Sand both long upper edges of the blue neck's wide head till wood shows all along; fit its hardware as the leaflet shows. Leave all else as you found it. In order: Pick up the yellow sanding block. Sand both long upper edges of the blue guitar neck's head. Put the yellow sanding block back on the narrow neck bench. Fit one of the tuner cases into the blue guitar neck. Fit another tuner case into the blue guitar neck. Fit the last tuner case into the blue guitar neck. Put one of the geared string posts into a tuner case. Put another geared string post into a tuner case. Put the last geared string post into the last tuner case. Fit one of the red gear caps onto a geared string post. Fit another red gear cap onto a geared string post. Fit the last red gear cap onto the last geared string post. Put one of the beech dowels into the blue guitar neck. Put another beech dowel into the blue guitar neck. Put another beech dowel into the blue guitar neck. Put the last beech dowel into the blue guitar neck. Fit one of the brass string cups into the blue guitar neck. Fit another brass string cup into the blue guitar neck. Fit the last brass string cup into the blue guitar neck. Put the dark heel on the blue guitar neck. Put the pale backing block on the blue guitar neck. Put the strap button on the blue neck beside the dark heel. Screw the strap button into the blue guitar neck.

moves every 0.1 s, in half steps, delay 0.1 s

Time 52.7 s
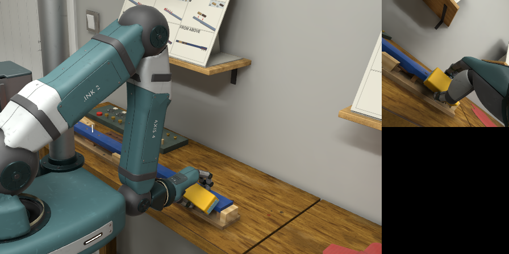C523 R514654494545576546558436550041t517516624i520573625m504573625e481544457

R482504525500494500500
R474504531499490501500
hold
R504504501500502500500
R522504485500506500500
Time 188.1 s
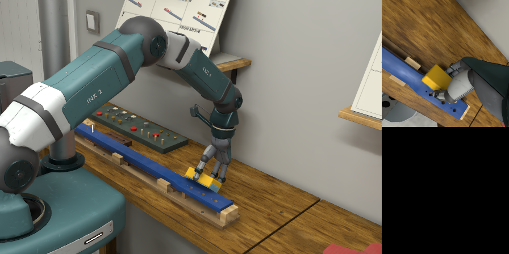C523 R517655515451575454555567550041t520519624i522575625m503575625e479550464

R467510518499492501500t498534490
R464508521500492500500
R482508502500498500500
R504508481500504500500
R517508467499506501500t506533490m501486496
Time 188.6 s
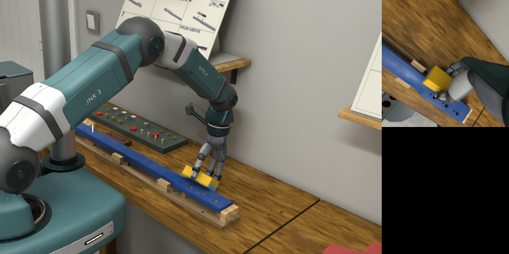C523 R515655517452575454555566551042t518519624i523576625m503577625e478550466

R520510464499506501500
R504510481
R483508503499496501500t499534490m500489497
R467508518499492501500
R464508521500492500500
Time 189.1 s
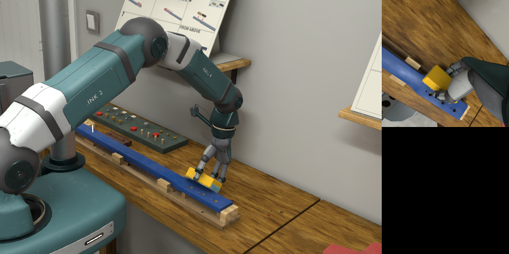C523 R515655517452574453554567551042t516519624i522575625m502577625e478551465

R482508505500498500500
R504508481500504500500
R519510468499506501500
R522510465499506501500
R504510481499502501500
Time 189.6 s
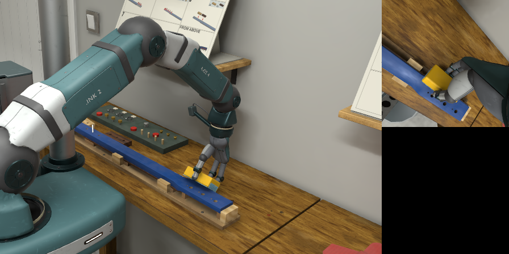C523 R518655515451575455555567550041t520519624i523575625m503576625e479550465

R482508502500496500500
R468508517500492500500
R464508521499492501500
R482508505499498501500
R504508481500504500500
